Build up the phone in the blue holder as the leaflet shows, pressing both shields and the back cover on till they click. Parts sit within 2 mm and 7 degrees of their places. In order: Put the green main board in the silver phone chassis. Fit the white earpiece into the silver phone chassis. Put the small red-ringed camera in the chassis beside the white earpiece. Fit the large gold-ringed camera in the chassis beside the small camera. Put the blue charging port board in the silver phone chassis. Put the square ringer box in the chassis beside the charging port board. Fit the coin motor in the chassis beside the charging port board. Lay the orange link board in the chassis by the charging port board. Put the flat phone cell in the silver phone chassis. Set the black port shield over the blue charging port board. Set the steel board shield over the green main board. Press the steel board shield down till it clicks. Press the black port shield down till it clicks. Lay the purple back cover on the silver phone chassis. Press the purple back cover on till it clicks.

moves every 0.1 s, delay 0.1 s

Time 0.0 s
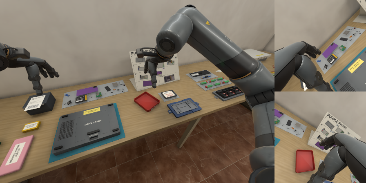C541 R515567351500600499484501599096t517487622i529606624m506607625r482607621e598554304 L408562336500600500516500401096t517513622i529394623m506393625r482393621e376568248 E491541

hold
Lm500502500
Lm500519499r501511502
Lm500544486r504542495
Li500501500m500555464r505563468
Lm500541457r504551450
Lr501524457
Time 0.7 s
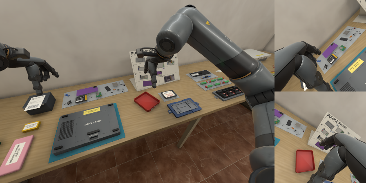C541 R515567351500600499484501599096t517487622i529606624m506607625r482607621e598554304 L408562336500600500516500401076t517513622i529395624m506446600r487449603e376568248 E491541

hold
Lm500502494r500501493
Lm500500495r500500495
R500497500 L500497500r500499496
R500491500e500491500 L500491500r500499497e500491500
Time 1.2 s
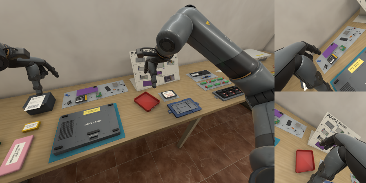C541 R515567351500600499484501599096t517487622i529606624m506607625r482607621e598554304 L408562336500600500516500401071t517513622i529395624m506456576r487461569e376568248 E491541

R500483500e500483500 L500483500e500483499
R500477499e500478500 L500477499e500478500
R500474499e499476501 L500474499e500477502
R501477500e500479500 L500477500e500479501
R501479500e500480500 L500479500e500479500
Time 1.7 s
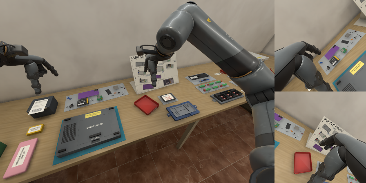C541 R515565351500600500484500599096t517487622i529606624m506607625r482607621e598554305 L408560336500600500516500401071t517513622i529395624m506456575r487460567e376567248 E491541

R500480500e500480500 L500480500e500480500
R500482500e500480500 L500482500e500481499
R500489500e502485499 L500488500e500485497
hold
hold
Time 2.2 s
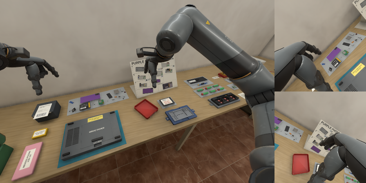C541 R515567351500600499484501599096t517487622i529606624m506607625r482607621e598555304 L407562336500600500516500401071t517513622i529395624m506456575r487460567e376569248 E491541

hold
hold
hold
B500500499
B500500495
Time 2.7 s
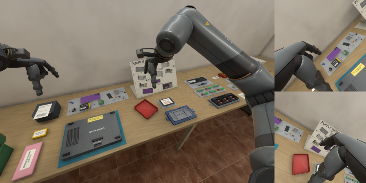C541 R515567351500600499484501599096t517487622i529606624m506607625r482607621e598555304 L408562336500600500516500401071t517513622i529395624m506456575r487460567e376568248 E491541

B500500487
B500500478
L502500500 B500500471
R502499500 B500500465
B500500458
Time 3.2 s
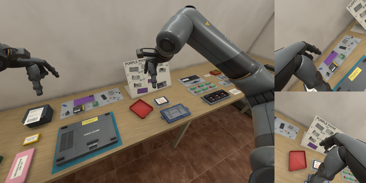C541 R515567351500600499484501599096t517487622i529606623m506607625r482607621e598555304 L408563336500600500516500401071t517513622i529395624m506456575r487460567e376568248 E491541

R501500499 B500500452
L501500501 B500500446
R501500500 B500500442
B500500436
B500500431
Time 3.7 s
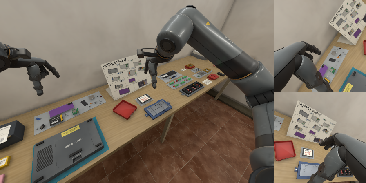C541 R516567351500600499484501599096t517487622i529606623m506607625r482607621e599555304 L408563336500600500516500401071t517513622i529395624m506456575r487460567e376568248 E491541

B500500428
L501499500 B500500425
R501499499 B500500421
B500500418
B500500418
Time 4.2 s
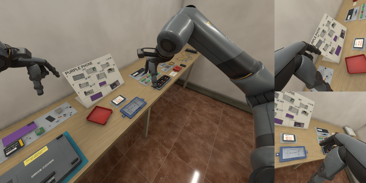C541 R516567350500600499484501599096t517487622i529606624m506607625r482607621e599555304 L408563337500600500516500401071t517513622i529395624m506456575r487460567e376568248 E491541

B500500416
B500500417
B500500418
B500500419
R500500500 B500500421
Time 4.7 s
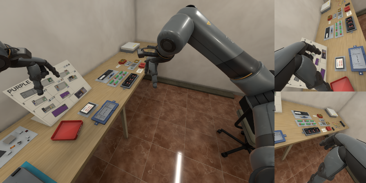C541 R516567350500600499484501599096t517487622i529606623m506607625r482607621e596555307 L408563337500600500516500401071t517513622i529395624m506456575r487460567e375568244 E491541

B500500424
B500500427
B500500430
B500500436
B500500442
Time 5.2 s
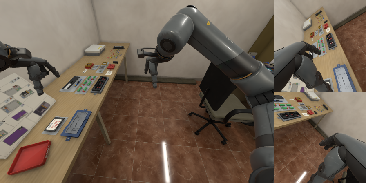C541 R516567351500600499484501599096t517487622i529606623m506607625r482607621e599555304 L408562337500600500516500401071t517513622i529395624m506456575r487460567e376568248 E491541

R499500499 L499500499 B500500447
B500500453
B500500458
B500500465
R499499500 B500500473
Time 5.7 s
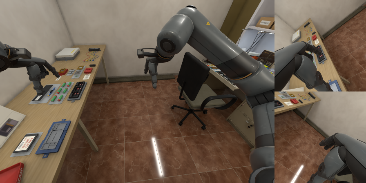C541 R516567350500600499484501599096t517487622i529606623m506607625r482607621e599555304 L408563337500600500516500401071t517513622i529395624m506456575r487460567e376568248 E491541

L499500499 B500500480
B500500487
R498500500 L498500499
R499500500 L499499499 B501500503
B504500514
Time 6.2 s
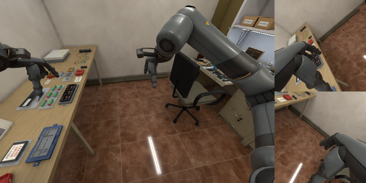C541 R515567351500600499484501599096t517487622i529606623m506607625r482607621e598555304 L408562336500600500516500401071t517513622i529395624m506456575r487460567e375568248 E491541

B508500526
R498500501 L498501501 B511500537
B514501546
L498501500 B516501554
R498500500 B519501561
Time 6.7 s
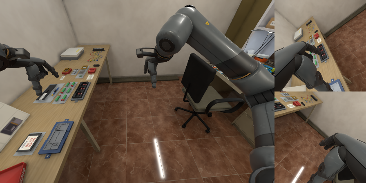C541 R515567351500600499484501599096t517487622i529606623m506607625r482607621e600555301 L407562336500600500516500401071t517513622i529395624m506456575r487460567e376568249 E491541

L499500499 B521501566
B522501571
B523502576
L499500499 B524502578
B524502579
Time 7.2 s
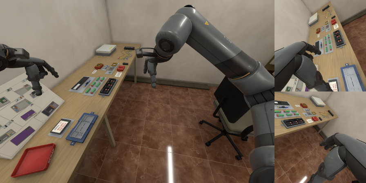C541 R515567351500600499484501599096t517487622i529606623m506607625r482607621e600555300 L407562336500600500516500401071t517513622i529395624m506456575r487460567e376568250 E491541

B524502575
B523502572
B521502568
B520502563
B518501556
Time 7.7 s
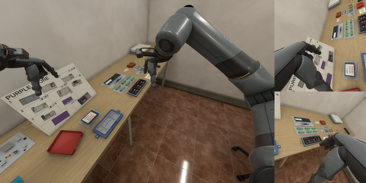C541 R515567351500600499484501599096t517487622i529606623m506607625r482607621e598555304 L407562336500600500516500401071t517513622i529395624m506456575r487460567e375568247 E491541

L500500500 B515501548
R501500499 B512501539
L502499499 B509501530
R502499499 L502499499 B506501519
B503501508
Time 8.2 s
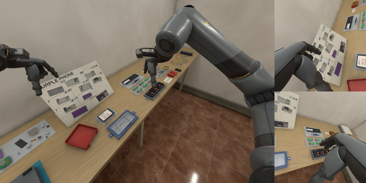C541 R515567351500600499484501599096t517487622i529606623m506607625r482607621e599555303 L407563336500600500516500401071t517513622i529395624m506456575r487460567e376568248 E491541

R502500499 L502499500
hold
hold
hold
hold
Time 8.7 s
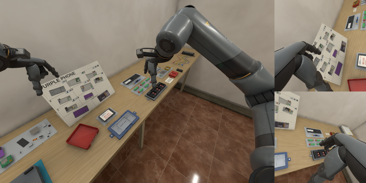C541 R515567351500600499484501599096t517487622i529606623m506607625r482607621e598555304 L408563336500600500516500401071t517513622i529395624m506456575r487460567e375568248 E491541

E505501
E526505
E557511
E590516
E613521
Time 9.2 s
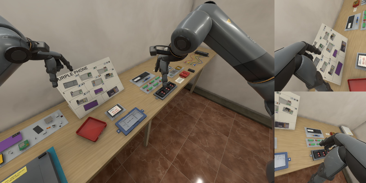C543 R533566347500600499498501600096t517487622i529606623m506607625r482607621e608554290 L424562349500600500502500400071t517513622i529395624m506456575r487460567e379568266 E500542

E622522
E613521
E588516
R501500499 L501500500 E552510
hold
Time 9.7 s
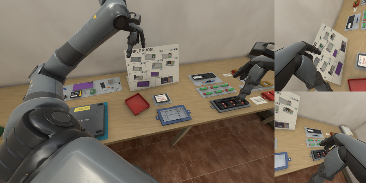C549 R594564309500600500556501583096t517487622i529606623m506607625r482607621e623552219 L505560372500600500445500417071t517513622i529395624m506456575r487460567e422565329 E534549

hold
hold
hold
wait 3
R498501501500500501500
R495502502500499503500
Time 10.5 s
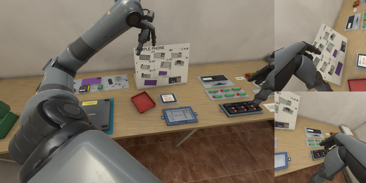C550 R596564307499600500558501582096t517487622i529606623m506607625r482607621e623552215 L510560372500600500442500418071t517513622i529395624m506456575r487460567e425565332 E536549

R491505504501497506500
R487507507502495509500e500505499
R483509509502494512500e500504499
R479509510502494515500e500507500
R474508511503493519500e500511499
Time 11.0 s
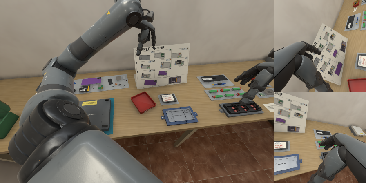C550 R588568310483599501550508586096t517487622i529606623m506607625r482607621e623554216 L510560372500600500442500418071t517513622i529395624m506456575r487460567e425565332 E536549

R470506513505493523500e499513499
R469503514505495526500e499515499
R469499515506496530500e498516500
R471493517507498533500e498518498
R476487519507501537500e497519498
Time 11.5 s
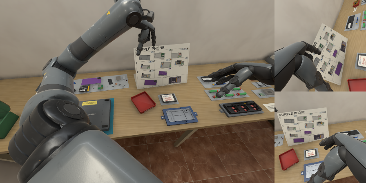C550 R570568318438579505534520592096t517487622i529606623m506607625r482607621e622561216 L510560372500600500442500418071t517513622i529395624m506456575r487460567e425565332 E536549

R485482522507505540500e496521498
R497479526507510543500e495522497
R513479530506514545500e495522495
R530483533504519546500e494523495
R548491535501524547500e492526495
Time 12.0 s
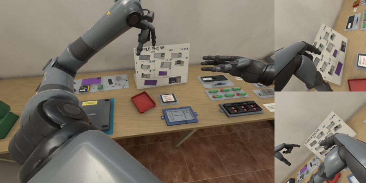C550 R568555333404511526528534590096t517487622i529606623m506607625r482607621e620571216 L510560372500600500442500418071t517513622i529395624m506456575r487460567e425565332 E536549

R565503536498528550500e490527497
R577518536495531554500e487529500
R581533533491531559500e484531505
R576551530488529566500e480532511
R565571527486527572500
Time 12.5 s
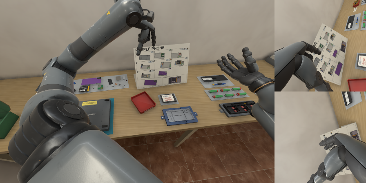C550 R608561354461440570517570569096t517487622i529606623m506607625r482607621e613586216 L510560372500600500442500418071t517513622i529395624m506456575r487460567e424565332 E536549

R548592523483526575500
R531607515481526574500
R519607503480525568500e477519518
R519592492479525559500e487508516
R528565482479525548500e502493514 L500499499
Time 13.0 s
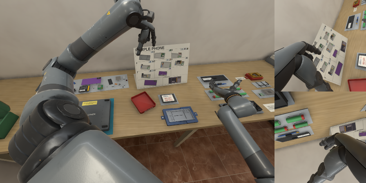C550 R632616362562490578445565553096t517487622i529606623m506607625r482607621e600601225 L510560372500600500442500418071t517513622i529395624m506456575r487460567e425565331 E536549

R541535474480525538500e514479512
R548511468482523532500e521470509
R544496466484521529500e522467507
R534488466485518527500e520467506
R522483468486515526500e517467504
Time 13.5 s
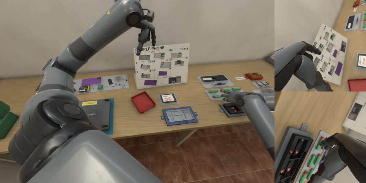C550 R654630345572558538433542562096t517487622i529606623m506607625r482607621e606591231 L510560372500600500442500418071t517513622i529395624m506456575r487460567e424565332 E536549

R511481471488511525500e515468503
R501481474489507524500e511472503
R491483477489503522500e508477504
R482487482490499520500e505482506
R476491486491495519500e503484507
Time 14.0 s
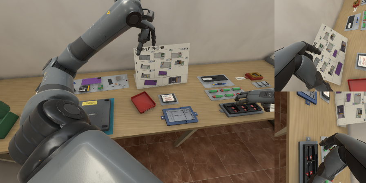C550 R655621329542590512427525563096t517487622i529606623m506607625r482607621e614575232 L510559372500600500442500418071t517513622i529395624m506456575r487460567e425565332 E536549

R473495488491492518500e500487510
R472497490492490516500e498490509
R473498492494490514500e498493508
R475499493496490512500e499495507
R479499494497491510500e499496507
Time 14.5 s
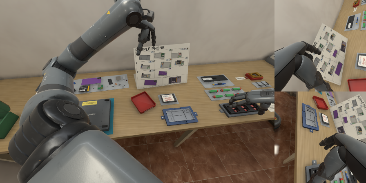C550 R638619323510599503412507546096t517487622i529606623m506607625r482607621e615568236 L510560372500600500442500418071t517513622i529395624m506456575r487460567e425565332 E536549

R483498495497492508500e498496507
R487498497498494506500
R492499499499496504500
R497500499
hold
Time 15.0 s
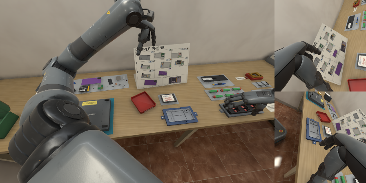C550 R632618321500600500407500537096t517487622i529606623m506607625r482607621e614567239 L510560372500600500442500418071t517513622i529395624m506456575r487460567e425565332 E536549

hold
hold
R500506500t500505501i499495501m500494500r500495500 L494504504500499500500t500495502i499510502
R500512500t500511502i499489501m500489500r501489500 L488509508500498500500t500489502i498516500
R499517499i499489501m500488500r501488500 L482514513500496500500i499515498
R499520500t500512500i499488500m500488500r501489500 L476519518500495500500t500490500i499511492
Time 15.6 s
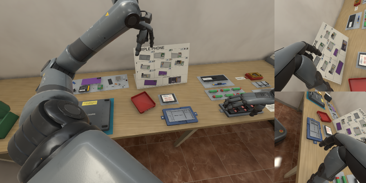C550 R632621321500600500407500537092t517492623i528600625m506601625r483601621e613568239 L507561374500600500443500417061t517508623i528405625m506456575r487460567e423566330 E536549

R500517500t500511500i499488500m500488500r501488500 L470524522500493500500t500491496i499511486
R500511500t500510500i499489500m500488500r501488500 L465527526500490500500t500489491i500508489
R500505500t500512500i499489500m500488500r501488500 L461530529500488500500t500488485
Rt500512500i499488500m500488500r501488500 L459532530500487500500t500490493i500501500
Rt500510500i499488500m500488500r501488500 L459533530500487501500t500492501i499509496m500500498r500500498
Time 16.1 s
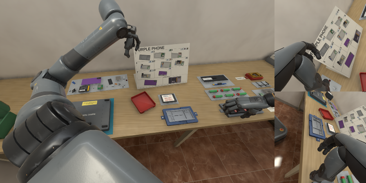C550 R632628321500600500407500537056t517509624i527582625m506582625r484582621e612571240 L490575387501600500457500410034t517490615i527422611m506456575r487460567e414574321 E536549

Rt500509500i499488500m500488500r501488500 L459533529501486501500t500500497i500501498m500501500r500500501
Rt500509500i499494500m500495500r500495500 L459534525501485500500t500498498i500502500m500500499r500500499
Rt500509500i500495500m500495500r500495500 L457537521500485500500t500502495i501496500m500500501r500500501
Rt500506499i500494499m500497499 L457539516500485500500t500501497i500498500
Rt500501500i500498500m500498500 L457540509501485501500
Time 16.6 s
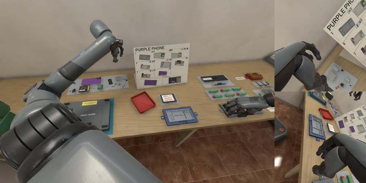C550 R632628321500600500407500537027t517524624i525567625m506568625r486568621e612571240 L466594401501600499483500401027t517484611i527425610m506456574r487460566e408581312 E536549

Rt500503499i500498499 L458542500501485501500i500499500
Rt500510497i500495498m500497499 L460542492500486500500
Rt500501500i500501500m500499500 L462543484500487500500
Rt500504499i500499500m500498499 L464543478500487501500
Rt500496502i500504502m500501501 L467540478500488501500e492511466
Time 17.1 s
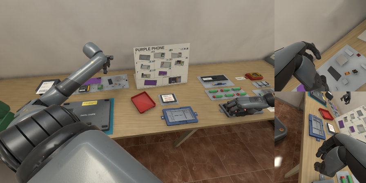C550 R632628321500600500407500537016t517531622i525562624m506565624r486566621e612571240 L441621399500600500513500401029t517485608i527423609m506456575r487460567e403593293 E536549

Ri500503501 L471537482500490500500
L475533487500493500500
R500501500 L480528492500495500500
Rt500499500 L486521497500496500500
L491515500
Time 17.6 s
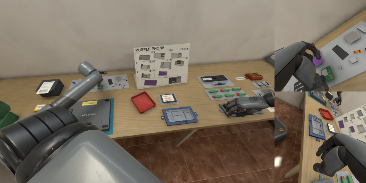C550 R632628321500600500407500537021t517529624i525566625m506566625r486566621e612571240 L428638391500600500527500404029t517485608i527423609m506456575r487460567e401597282 E536549

L495507501
hold
hold
hold
hold
L500503500500499500500t500503502i500497503
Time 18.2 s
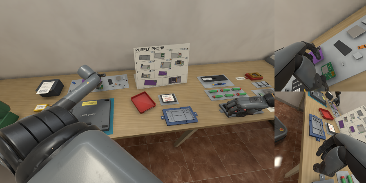C550 R632629321500600500407500537021t517528624i525566625m506566625r486566621e612571240 L425642391500600500529500404029t517485608i527423609m506456575r487460567e402598281 E536549

L500507500t500503503
L500510500500499500500i500497503
L499510500500499500500i500499501
L499509500500499500500
L500507500
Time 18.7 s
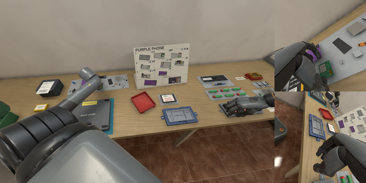C550 R632628321500600500407500537021t517528624i525566625m506566625r486566621e612571240 L425646391500600500531500405034t517488611i527419612m506456575r487460567e403599281 E536549

L500506500
L500506500
L500507500
L500507500
L500505500
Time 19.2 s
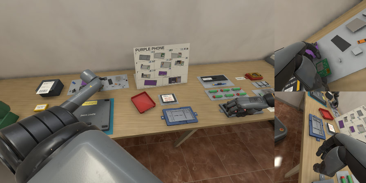C550 R632628321500600500407500537021t517528624i525566625m506566625r486566621e612571240 L425650391500600500531500405034t517488611i527419612m506456575r487460567e404600281 E536549

L500503500
hold
hold
L500500500t500497497i500503497
Lt500495497i500505497
Lt500495497i500505497
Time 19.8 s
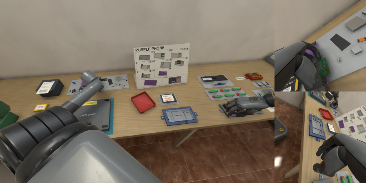C550 R632628321500600500407500537021t517528624i525566625m506566625r486566621e612571240 L425651391500600500531500405032t517486610i527421611m506456575r487460567e404601281 E536549

Lt500496499i500504499
Lt500494500i500505500
Lt500497500i500502500
Li500502499m500500499r500500499
Lt501497499i500503498m500500497r500500497
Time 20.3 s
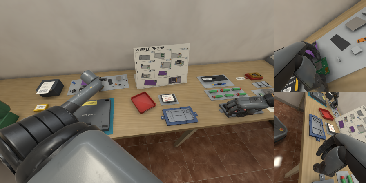C550 R632628321500600500407500537021t517528624i525566625m506566625r486566621e612571240 L425651391500600500531500405024t517482608i526425609m506456575r487460567e404601281 E536549

hold
Lt501496499i500504499m500500497r500500497
Lm500500497r500500497
Lm500500497r500500497
Lm500500497r500500497
hold
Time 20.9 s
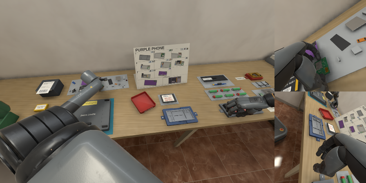C550 R632628321500600500407500537021t517528624i525566625m506566625r486566621e612571240 L425651391500600500531500405024t517481608i526426608m506456569r487460561e404601281 E536549

Lm500500497r500499498
L500500500
L500499500
L500497500m500499499r500499499
L500495500
L500493500
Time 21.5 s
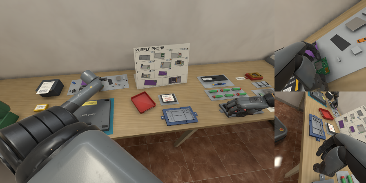C550 R632628321500600500407500537021t517528624i525566625m506566625r486566621e612571240 L425650391500600500531500405024t517481608i526426609m506456566r487459559e404601281 E536549

L501491499e495495501
L508487496500503501500
L518483493500508500500
L528481489500513500500
L536481485500517500500
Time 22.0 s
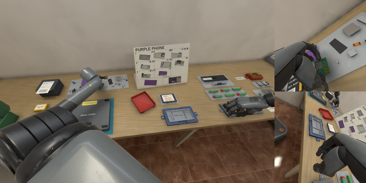C550 R632628321500600500407500537021t517528624i525566625m506566625r486566621e612571240 L429644390500600500525500403024t517481608i526426609m506455565r487458558e402598281 E536549

L545484482500522500500
L551488479499526500500
L555493478499529499500e493488505
L556497478500531499500e494487510
L555500477500532499500
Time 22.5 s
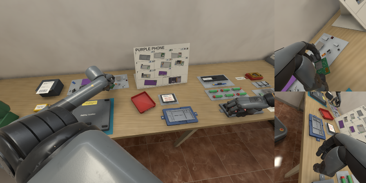C550 R632628321500600500407500537021t517528624i525566625m506566625r486566621e612571240 L454637380499600500482500402024t517481608i526426609m506455565r487458558e398593281 E536549

L554500478499533499500
L553500479499533499500
L551500480500533499500
L549501480500533499500
L549500480499533499500
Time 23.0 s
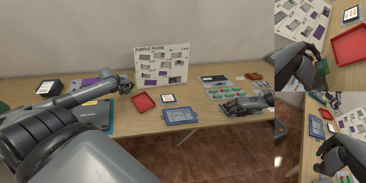C550 R632628321500600500407500537021t517528624i525566625m506566625r486566621e612571240 L483637368499600500428500431024t517481608i526426609m506455565r487458558e398587292 E536549

L549500481499532500500
L549500482500533500500
L548500482500533499500
L549499481500533499500
L549499481500532499500
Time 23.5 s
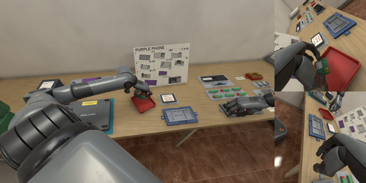C550 R632628321500600500407500537021t517528624i525566625m506566625r486566621e612571240 L511637358499600500401499486024t517481608i526426609m506455565r487458558e410585311 E536549

L550499481499533499500
L551500480499533499500
L552500480500532499500
L554499479500532500500
L555499478500532500500
